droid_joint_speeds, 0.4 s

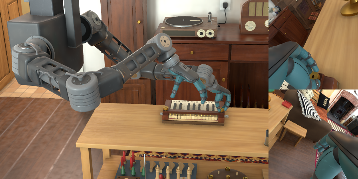R joints 82 31 -75 101 -129 87 -113, 587 -61 345, 0 0 -100, 100 0 0, 96, tips 15 -12 123, 21 106 124, 4 106 125, -13 107 122. L joints 28 29 -19 74 2 -76 62, 632 435 76, 1 0 -100, -63 -78 -1, 16, tips 15 -31 124, 23 -60 124, 6 -64 124, -10 -43 56. Torso joints 394. Base. Camera 947 -1532 1019, -33 86 -39, 94 35 -4

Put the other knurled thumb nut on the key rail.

[0.00, 0.00, 0.00, 0.00, 0.00, 0.00, 0.00, 0.00, 0.000, 0.000, 0.000, 0.000, 0.000, 0.000, 0.000, 0.000, 0.000, 0.000, 0.000, 0.000, -0.12, 0.31, -0.06, 0.12, 0.71, 0.55, -0.96, 0.98, 0.003, 0.000, 0.000, 0.000, 0.000, 0.000, 0.000, 0.000, 0.000, 0.000, 0.000, 0.000, -0.001, 0.000, 0.000, 0.000]
